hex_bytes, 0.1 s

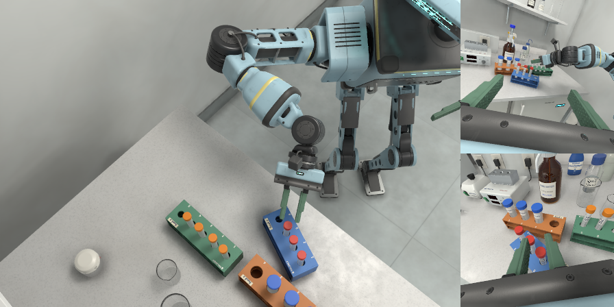R 99 1006 367, -22 52 -83, -97 -5 23, 26. L 481 915 523, -92 10 -38, -39 -6 92, 110. Camera 1175, -4 88 47, 100 4 0

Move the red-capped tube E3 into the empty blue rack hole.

84A805704800800800C36800800800800800800000
